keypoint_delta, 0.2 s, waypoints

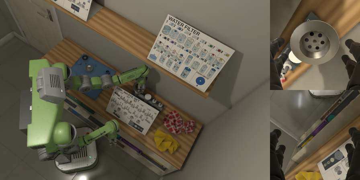R 4 1574 417, 0 100 0, -20 0 98, 126, tips 18 -74 147, 18 74 147, -18 74 147, -18 -74 147. L 227 1583 883, 0 100 1, -10 -1 99, 118, tips 18 67 147, 18 -67 147, -18 -67 147, -18 67 147. Base. Camera 1775, 10 88 46, 99 -12 0

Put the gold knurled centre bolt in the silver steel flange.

R500500500i500500500m500500500 L486496506500500480498500518t500489499i500511500m500512500r500488500 B500500500
